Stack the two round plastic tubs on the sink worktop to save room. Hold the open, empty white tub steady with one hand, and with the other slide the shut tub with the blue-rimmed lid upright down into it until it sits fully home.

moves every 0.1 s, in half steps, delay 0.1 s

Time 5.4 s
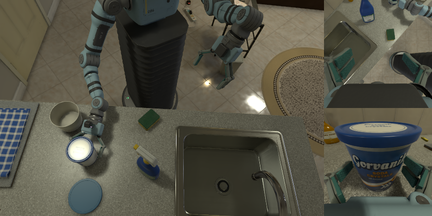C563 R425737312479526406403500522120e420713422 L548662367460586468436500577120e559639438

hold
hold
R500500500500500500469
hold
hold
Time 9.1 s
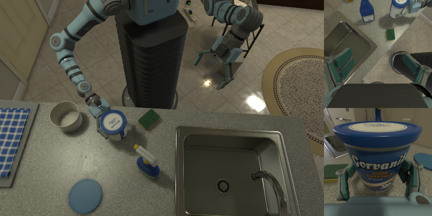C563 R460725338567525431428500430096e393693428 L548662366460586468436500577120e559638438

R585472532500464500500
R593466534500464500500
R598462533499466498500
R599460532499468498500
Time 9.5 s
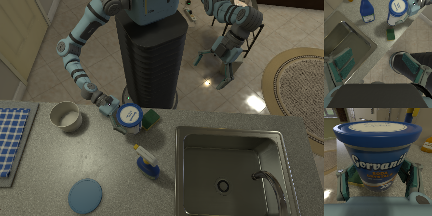C563 R478720344583526451450500414096e400700424 L548662366460586468436500577120e559638438

R599460532499472498500
R602458532502474499500
R598456530500476497500
R599452532499476498500
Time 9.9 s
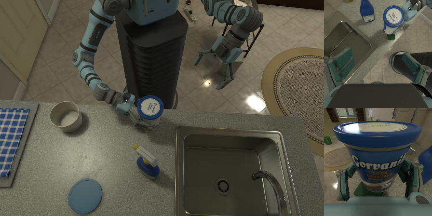C563 R499713350592527470469500405096e416709419 L548662366460586468436500577120e559638438

R599452532499478498500
R598452533500482497500
R595452533500482497500
R593452534499482498500
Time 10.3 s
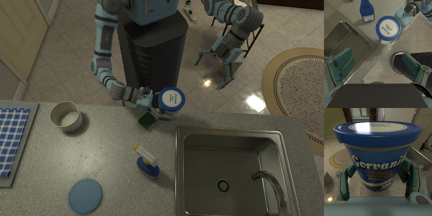C563 R518705356595527483483500402096e438714413 L548662366460586468436500577120e559638438

R589452532499484498500
R583454529499488498500
R565460525500490497500
R548468522500492497500
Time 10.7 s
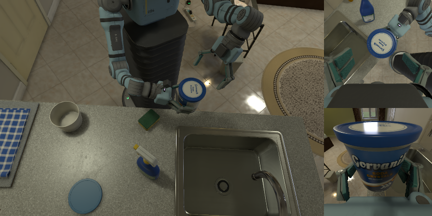C563 R539696362596527495495500400096e459712410 L548662366460586468436500577120e559638438

R525480514
R509490506499498498500
hold
R498496501
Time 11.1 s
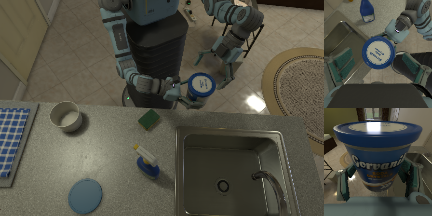C563 R546692365596526499499500400096e466710409 L548662366460586468436500577120e559638438

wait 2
R500496503
hold
R500496503
hold
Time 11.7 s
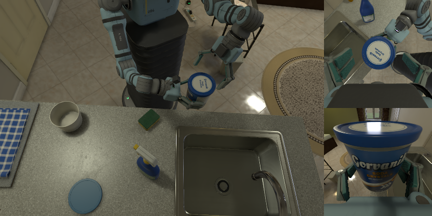C563 R546692365597526499499500400096e466710409 L548662366460586468436500577120e559638438

hold
L497514500
L493528497
L491540494
L491544494498502501500
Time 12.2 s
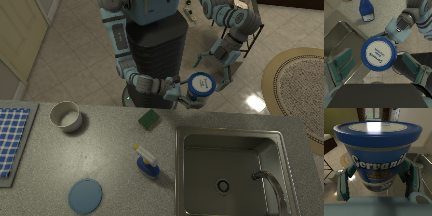C563 R546692365597526499499500400096e466710409 L547666366460586468436500577120e559642437

L491540494
L492532496
L494524499
L496520501
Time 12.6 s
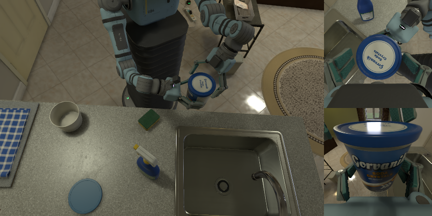C563 R546692365597526499499500400096e466710409 L546674364459585467437500578120e558651436

hold
L498502501
L498498501
L498498501500500500482
hold
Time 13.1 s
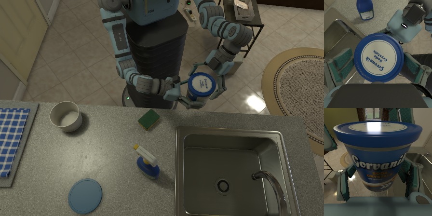C563 R546692365597526499499500400096e466710409 L546676364460585467437500578120e557654436

hold
R500496503499500498500
R498496504
hold
L500500500499498498493
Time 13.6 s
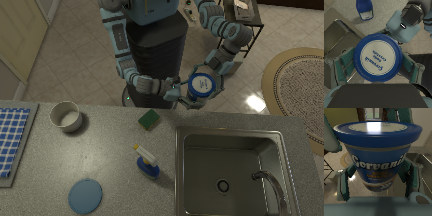C563 R546692365597526499499500400096e466710409 L545676364459585468437499578108e557653436

L500500500499498498504
hold
hold
hold
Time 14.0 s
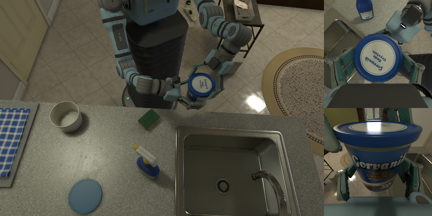C563 R546692365597526499499500400096e466710409 L545676364460586468437500578108e557654436

hold
R500496503500500500500
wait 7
R500498503500500500525
hold
R498500501
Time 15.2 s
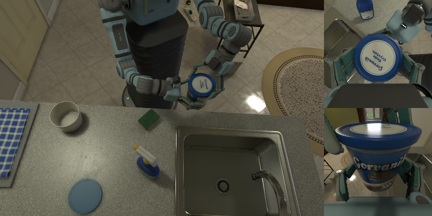C563 R546692365597526500500501400106e466710409 L545676364460586467437500577108e557654436

hold
R494500502
R475498503497502500500
R454496504
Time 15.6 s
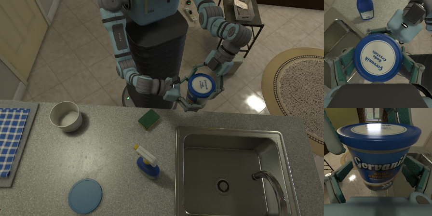C563 R546692365597526500499501400120e466710409 L545676364460586467437500577108e557654436

R432496505
R415502505499498496500
R406510506498494484500
R403520509497492475500
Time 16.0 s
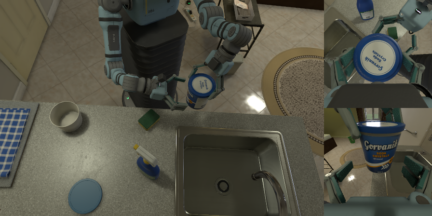C563 R530692366597523499499499400120e451712409 L545676364460586467437500577108e557654436

R405526512497496472500
R404530517499498471500
R410532523500500473500
R413532523500502476500
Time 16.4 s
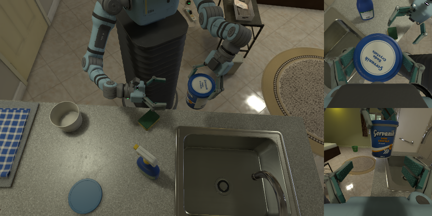C563 R512697368600507501501497400120e424712416 L545676364460586467437500577108e557654436

R413530523499506478500
R412530524499508478500
R410530525500510480500
R404530527500510480500
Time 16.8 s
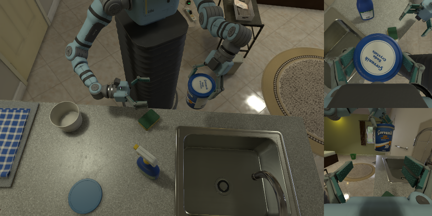C563 R494703373600491496496496400120e405706427 L545676364460586467437500577108e557654436

R400526525502512482500
R398522522501514484500
R392518518499516488500
R390514515497516490500
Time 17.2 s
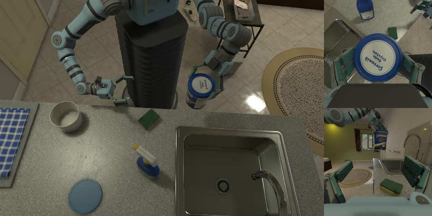C563 R470710379597479485484498401120e392695435 L545676364460586467437500577108e557654436

R393508508497516492500
R393504506496514495500
R391502502496514498500
R390500501496516498500
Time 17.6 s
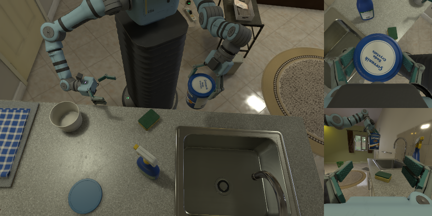C563 R447712380594477475473497404120e385683436 L545676364460586467437500577108e557654436

R388498502497518500500
R391498502498518504500
R390500501500520507500
R390502501501522509500
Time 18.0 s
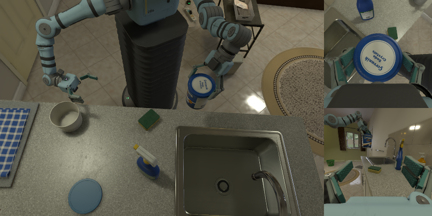C563 R423712381591480463461494408120e382675435 L545676364460586467437500577108e557654436

R390506501504524512500
R392512501507526513500
R398522499509528516500
R409532497513528518500
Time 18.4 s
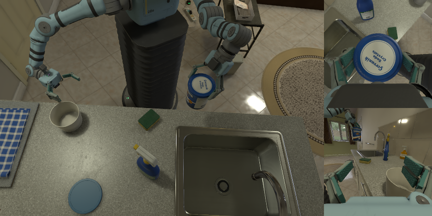C563 R403714381586490450449494414120e381675438 L545676364460586467437500577108e557654436

R423546489517528517500
R438558483520528518500
R456570477523526518500
R467574475524522517500
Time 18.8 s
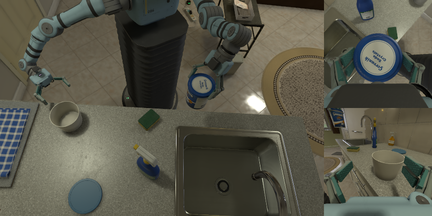C563 R386725378574509433433496426120e382680441 L545676364460586467437500577108e557654436

R478566476521518515500
R484550482517514513500
R489526491
hold
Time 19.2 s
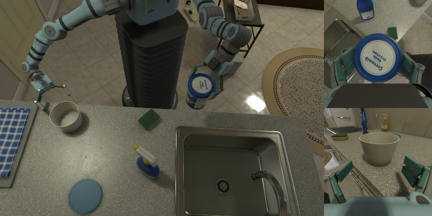C563 R382737374565524428425500433120e384685441 L545676364460586467437500577108e557654436

R498502501501502502500
hold
hold
R514504485
